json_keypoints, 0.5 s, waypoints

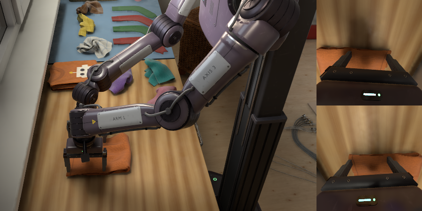R 513 -39 786, 6 0 -100, -100 4 -6, 106. L 520 93 787, 6 0 -100, 100 -5 6, 106. Base. Camera 424 882 1717, -13 -75 -65, -99 15 3
{"right": {"points": [506.3, -39.1, 905.9, 575.7, -41.6, 789.5, 450.0, -36.3, 782.6]}, "left": {"points": [512.9, 92.7, 906.7, 582.4, 89.6, 790.4, 457.0, 95.7, 783.3]}, "base": [0.0, 0.0, 0.000]}

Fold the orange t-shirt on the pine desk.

{"right": {"points": [476.6, -36.2, 932.2, 558.2, -41.0, 824.1, 434.1, -34.8, 803.5]}, "left": {"points": [482.3, 94.6, 933.0, 564.0, 91.4, 824.7, 439.3, 96.4, 804.4]}, "base": [0.2, -0.1, -0.001]}
